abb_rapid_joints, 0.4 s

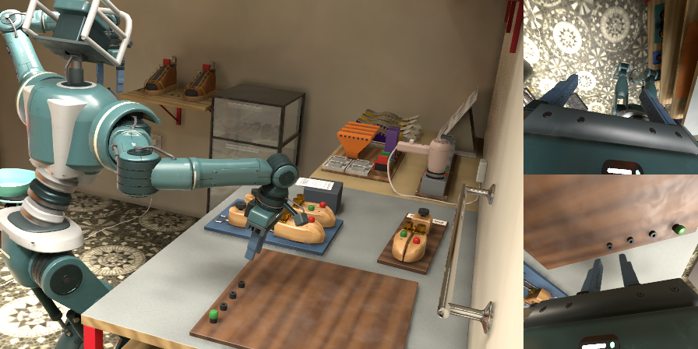R joints 83 124 -84 100 -77 99 43, 143 -593 111, -10 21 -97, -91 -40 0, 31. L joints 0 126 31 119 -44 95 -139, 301 288 316, 0 0 -100, 0 -100 0, 110. Torso joints 321. Base. Camera -756 -1481 728, 68 66 -32, 72 -69 7
T_ROB_R: MoveAbsJ [82.9,123.6,-84.4,99.7,-77.0,99.1,43.1], vmax, fine, tool0;
T_ROB_R: g_MoveTo 30.5;
T_ROB_L: MoveAbsJ [-0.1,125.9,31.0,119.0,-44.2,94.6,-138.8], vmax, fine, tool0;
T_ROB_L: g_MoveTo 110.0;
Set_torso [320.8];
Set_base [0.0,0.0,0.0];

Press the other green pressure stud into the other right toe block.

T_ROB_R: MoveAbsJ [80.4,135.2,-87.7,93.5,-77.7,98.3,25.1], vmax, fine, tool0;
T_ROB_L: MoveAbsJ [-0.1,125.8,31.0,119.0,-44.3,94.5,-138.8], vmax, fine, tool0;
